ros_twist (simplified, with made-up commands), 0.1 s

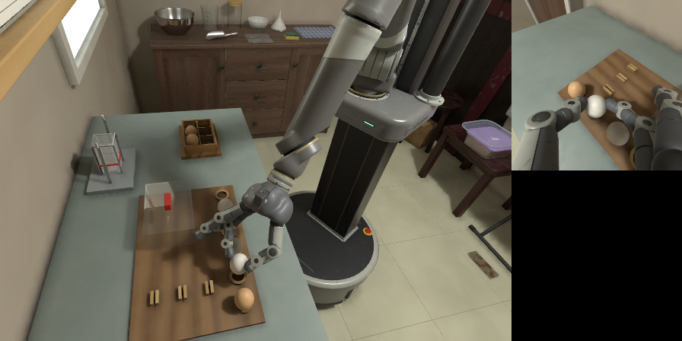R 688 123 91, 72 16 -68, 23 -97 2, 28, tips 0 -28 176, 30 102 173, 0 24 178, -30 107 171. Base. Camera 940 376 676, -54 -50 -67, -73 68 7

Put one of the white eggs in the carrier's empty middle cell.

twist: {linear: {x: 0.000, y: 0.001, z: 0.032}, angular: {x: 0.00, y: 0.00, z: 0.00}}
gripper: {position: 0.014}
thumb: {thumb_x: 0.000, thumb_y: 0.000, thumb_z: 0.000}
index: {index_x: 0.000, index_y: -0.024, index_z: 0.001}
middle: {middle_x: 0.000, middle_y: 0.000, middle_z: 0.000}
ring: {ring_x: 0.000, ring_y: 0.024, ring_z: -0.011}
cmd_vel: {linear: {x: 0.000, y: 0.000}, angular: {z: 0.00}}
